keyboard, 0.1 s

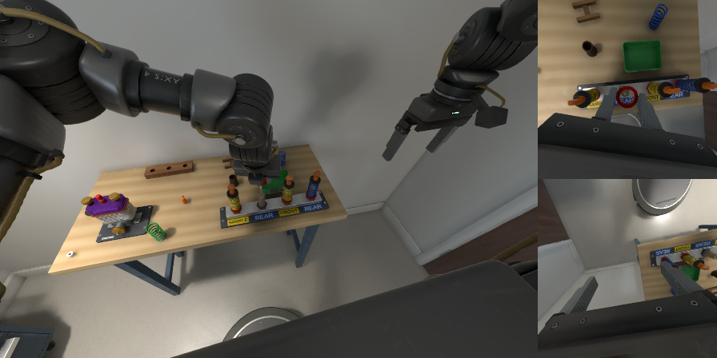R 328 279 334, 0 100 0, -97 0 -23, 110. L -24 411 366, 4 92 39, 99 1 -11, 37. Base. Camera 583, 0 75 66, 100 0 0

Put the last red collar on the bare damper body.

L> f1 x36
